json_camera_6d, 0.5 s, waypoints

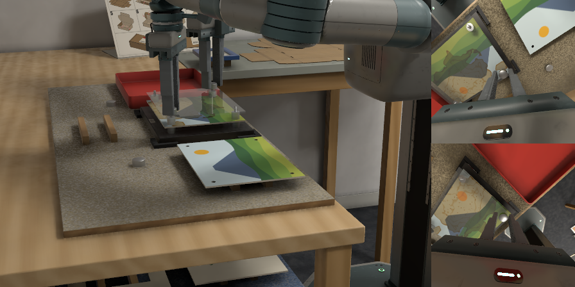R -9 -151 1639, 2 95 31, 64 -24 73, 32. L -96 -78 1417, 2 95 31, -19 30 -93, 32. Base. Camera 452, -1 -95 -31
{"right": {"position": [-0.009, -0.151, 1.639], "rotation": [-0.768, -0.185, 0.614, 0.641, -0.245, 0.728], "gripper": 0.032}, "left": {"position": [-0.096, -0.078, 1.417], "rotation": [0.981, 0.043, -0.190, -0.194, 0.303, -0.933], "gripper": 0.032}, "base": [0.000, 0.000, 0.000]}

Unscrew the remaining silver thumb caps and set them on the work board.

{"right": {"position": [-0.009, -0.152, 1.639], "rotation": [-0.585, -0.242, 0.775, 0.811, -0.198, 0.550], "gripper": 0.016}, "left": {"position": [-0.096, -0.078, 1.417], "rotation": [0.902, 0.122, -0.413, -0.431, 0.284, -0.857], "gripper": 0.018}, "base": [0.000, 0.000, 0.000]}
